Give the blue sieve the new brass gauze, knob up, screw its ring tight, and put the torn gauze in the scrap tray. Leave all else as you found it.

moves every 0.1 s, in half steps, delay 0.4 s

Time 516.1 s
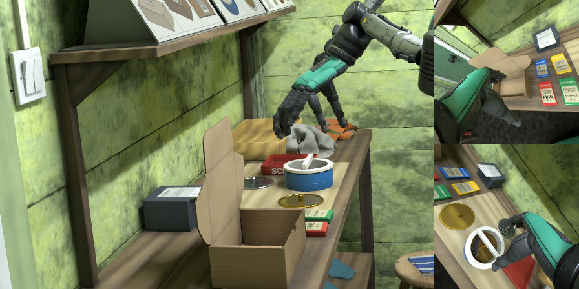C513 R547593704500600501401500487096t515488623i521606624m504606625r487607622l472604602e629485709 L542570597501600499599500514096t515512623i521394624m504394625r487393622l472396602e586534519

hold
R501504499499516501500
R503510497500538503500
R504514496500552503500e445462442
R503516494500554503500e452478457
R506520497500552500500e464494477
R507520498501550499500e469502487 L501498501
R506524497501562499500e463512495
R504532496500582500500e459534522
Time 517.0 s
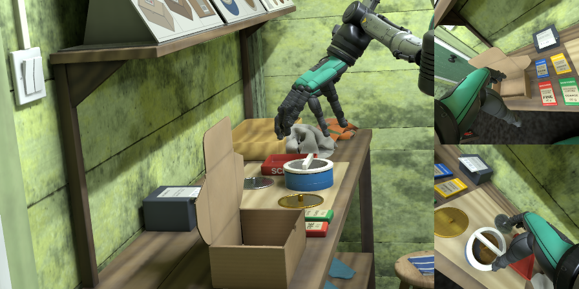C513 R547595703497600500402497518096t515488623i521606624m504606625r487607622l472604602e620480700 L542570597501600499599500514096t515512623i521394624m504394625r487393622l472396602e586534519

R507534493499586499500e470560552
R508526494500576497500e485574568
R506514497500550497500e494560552
R503504500500522500500e498530526
hold
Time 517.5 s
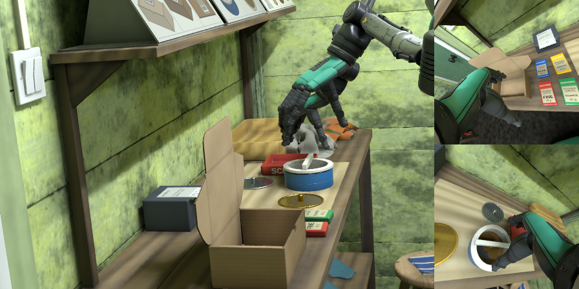C513 R548602702498600502430497571096t515488623i521606624m504606625r488607622l472604602e612486703 L542570597500600500599500514096t515512623i521394624m504394625r487393622l472396602e586534519

hold
R499498499500500500500
hold
R499502501r500498500l500499501
R497508500t500507502i500496501m500498500
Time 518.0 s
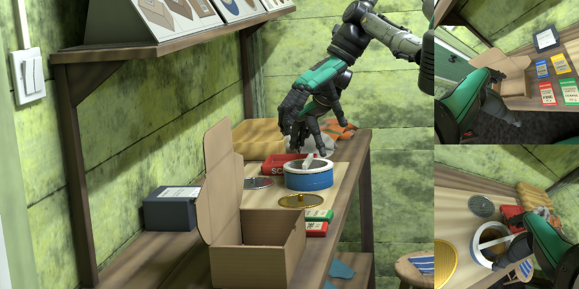C513 R549604702499600502448498585096t515488623i521606624m504606625r488607622l472604602e611494710 L542570597500600499599500514096t515512623i521394624m504394625r487393622l472396602e586534519

R497516497t500502501i500498501
R497526497t500510502i500495501m500496500
R500534500t500498499i500501500m500499500
R500530500
R500520500500494500500
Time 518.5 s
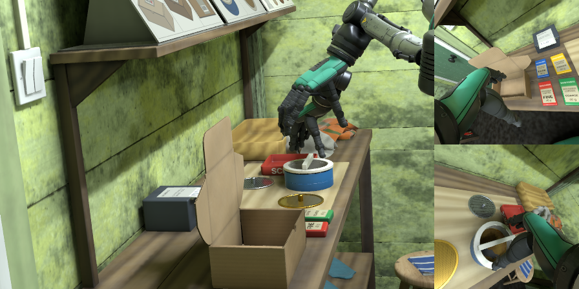C513 R548606701499600502448498585096t515492624i521603625m504605625r488605622l472603603e610495710 L542570597501600499599500514096t515512623i521394624m504394625r487393622l472396602e586534519

R501508499500470500500e508494500
R501506499499442501500t500499500e525480499
R500506500497410500500m501501501
R499504499497388500500
R500504500497378500500m502502501
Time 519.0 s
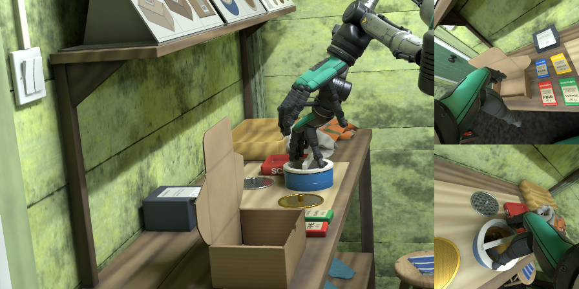C513 R548611701499600503441497581096t515490624i521604625m503604625r488605622l472603603e608499712 L542570597500600500599500514096t515512623i521394624m504394625r487393622l472396602e586534519

R501506499499376499500
R503506500499374499500m502503500
R503506500499374499500
R501506501499376499500m501504500
R500506500499376499500t500502500e488586533
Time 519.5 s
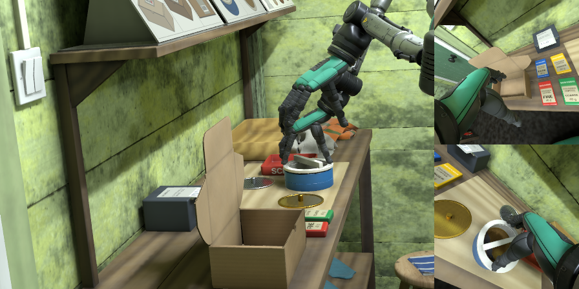C513 R548611701497600501400497501096t516488623i521604625m504602626r487605622l472603603e622497717 L542569597500600500599500514096t515512623i521394624m504394625r487393622l472396602e586534519

R499504499500376500500t498503500m500504500
R499502501500380500500m499500500
R500502503499400499500t495505501m499498500
R503500506499426499500t495504501
R503488506500460500500t495503501
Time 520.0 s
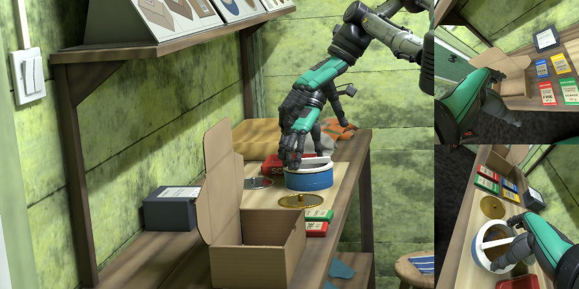C513 R548611701498600499454498411096t518487622i521604625m505606626r488605622l472603603e624516725 L542570597500600500599500514096t515512623i521394624m504394625r487393622l472396602e586534519

R502474504500488500500t495502501
R500464500500512500500t498500500
R501468499499530499500t501499500
R501480499500556500500t503498500
R501492499500578500500
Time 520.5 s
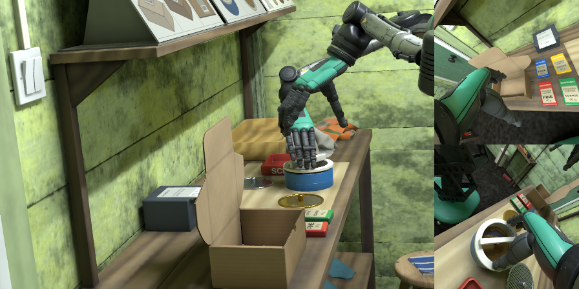C513 R548609701500600499507499400096t513492624i521604625m504604626r487605622l472603603e621536728 L542570598501600499599500514096t515512623i521394624m504394625r487393622l472396602e586534519

R501498501500596500500
R501500501500606500500
R501500501500610500500
R501498499500610500500
R501498499500610500500
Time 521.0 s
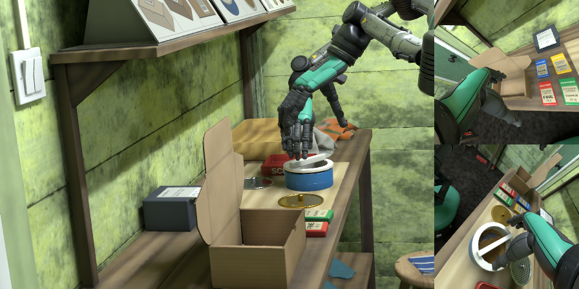C513 R548605701499600499455499411096t515490624i521604625m504604626r488605622l472603603e625512724 L542570597501600499599499514096t515512623i521394624m504394625r487393622l472396602e586534519

R501500499500610500500
R501500499500610500500
R500500497501610499500
R499500499501608499500e437484462
R500502497503608500500e465532513
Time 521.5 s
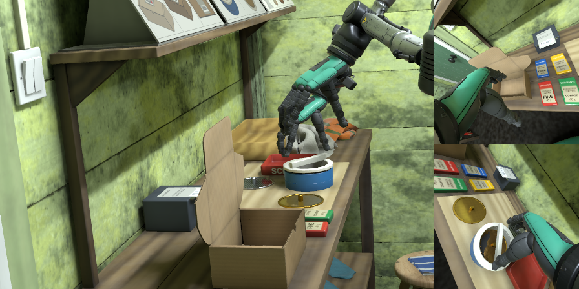C513 R548604702498600499401498488096t515490624i521604625m504604626r488605622l472603603e626493714 L542570598501600499599500514096t515512623i521394624m504394625r487393622l472396602e586534519

R503502497501606499500e477564544
R504502498500600497500
R501500499499582499500
R498504496499558499500e460528498
R498514496500530500500
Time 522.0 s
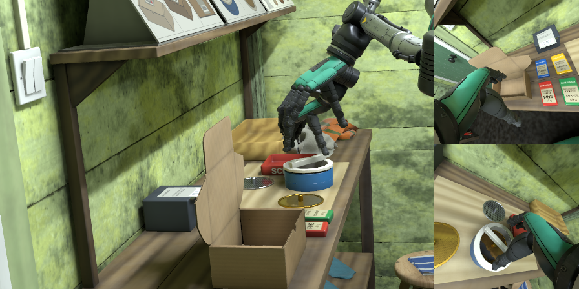C513 R548605702498600502434497575096t515490624i521604625m504604626r488605622l472603603e614493710 L542570597501600499599499514096t515512623i521394624m504394625r487393622l472396602e586534519

R499526499
R500532500500502500500
R500528500500494500500
R500518500500472500500
R500508497499446501500e527484506
